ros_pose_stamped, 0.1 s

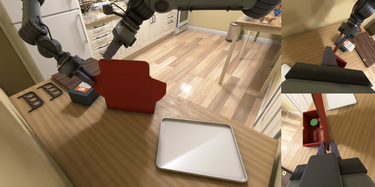R 382 -82 1038, -14 68 -72, 98 20 0, 19. L 380 31 1176, 43 -54 -72, -78 -62 0, 0. Base. Camera 809 366 1430, -69 -34 -64, -40 92 -6
right_pose: {position: {x: 0.3816, y: -0.0819, z: 1.0384}, orientation: {x: -0.588, y: -0.717, z: -0.236, w: 0.291}}
right_gripper: {position: 0.0190}
left_pose: {position: {x: 0.3801, y: 0.0313, z: 1.1764}, orientation: {x: 0.836, y: -0.404, z: 0.334, w: 0.163}}
left_gripper: {position: 0.0000}
base: {forward: 0.0000, left: 0.0000, turn_left: 0.000}

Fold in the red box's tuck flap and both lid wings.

right_pose: {position: {x: 0.3812, y: -0.0810, z: 1.0374}, orientation: {x: -0.589, y: -0.717, z: -0.236, w: 0.289}}
right_gripper: {position: 0.0000}
left_pose: {position: {x: 0.3801, y: 0.0312, z: 1.1764}, orientation: {x: 0.836, y: -0.404, z: 0.334, w: 0.163}}
base: {forward: 0.0002, left: 0.0000, turn_left: 0.000}
